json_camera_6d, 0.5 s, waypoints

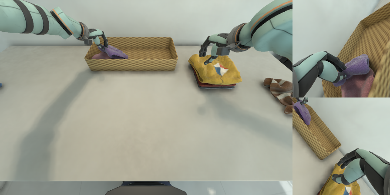R 219 -149 399, -3 42 91, -15 -90 41, 26, tips 13 20 104, 17 59 105, 3 59 105. L -216 -259 547, 10 39 92, -42 85 -31, 2, tips 8 -34 103, 20 -46 104, 4 -51 105. Base. Head 0 34. Camera 399, 0 -58 -81
{"right": {"position": [0.219, -0.149, 0.399], "rotation": [-0.988, 0.125, -0.088, -0.150, -0.901, 0.407], "gripper": 0.026, "thumb": [0.013, 0.020, 0.104], "index": [0.017, 0.059, 0.105], "middle": [0.003, 0.059, 0.105]}, "left": {"position": [-0.216, -0.259, 0.547], "rotation": [0.903, 0.350, -0.249, -0.416, 0.854, -0.312], "gripper": 0.002, "thumb": [0.008, -0.034, 0.103], "index": [0.020, -0.046, 0.104], "middle": [0.004, -0.051, 0.105]}, "base": [0.000, 0.000, 0.000], "head": [-0.001, 0.600]}

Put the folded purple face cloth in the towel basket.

{"right": {"position": [0.219, -0.149, 0.399], "rotation": [-0.988, 0.126, -0.087, -0.151, -0.901, 0.407], "gripper": 0.026, "thumb": [0.013, 0.019, 0.105], "index": [0.018, 0.058, 0.105], "middle": [0.003, 0.059, 0.105]}, "left": {"position": [-0.237, -0.238, 0.545], "rotation": [0.884, 0.380, -0.272, -0.463, 0.789, -0.404], "gripper": 0.000, "thumb": [0.015, -0.059, 0.092], "index": [0.017, -0.033, 0.098], "middle": [0.004, -0.041, 0.101]}, "base": [0.000, 0.000, 0.000], "head": [-0.001, 0.601]}
